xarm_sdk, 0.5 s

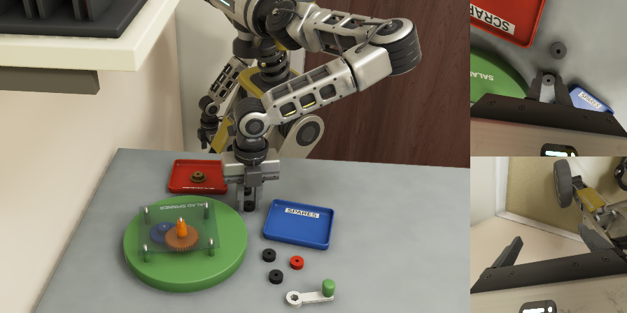R 42 -271 459, 0 0 -100, 0 100 0, 110. L 274 448 855, 0 0 -100, -95 32 0, 24. Base. Camera 660 1136 1532, -37 -73 -58, -89 45 0
right.set_servo_cartesian([42.1, -271.5, 458.9, 179.9, 0.0, 180.0])
right.set_gripper_position(850)
left.set_servo_cartesian([274.0, 448.4, 855.2, -179.7, 0.0, -108.6])
left.set_gripper_position(186)
base.move(0.0, 0.0, 0.0)

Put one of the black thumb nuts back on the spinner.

right.set_servo_cartesian([42.3, -271.7, 458.9, 179.9, 0.0, 180.0])
left.set_servo_cartesian([278.3, 448.9, 928.8, -179.8, -0.4, -86.2])
left.set_gripper_position(3)
